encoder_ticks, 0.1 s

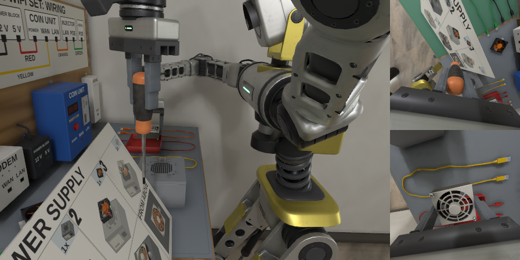R joints 94 62 -98 112 -89 85 -43, 404 -269 117, -1 1 -100, 100 6 0, 79. L joints 151 52 -120 112 -49 97 102, 334 225 353, -1 -2 -100, 76 -65 0, 29. Torso joints 387. Base. Camera 263 622 447, -4 -94 -34, -100 2 6
3119,2758,933,3328,1031,3017,1554,79,3770,2638,687,3319,1492,3157,3210,29,387,0,0,2048

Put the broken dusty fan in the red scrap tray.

3112,2804,916,3247,1020,2999,1433,69,3769,2638,687,3321,1491,3156,3211,0,388,0,0,2048
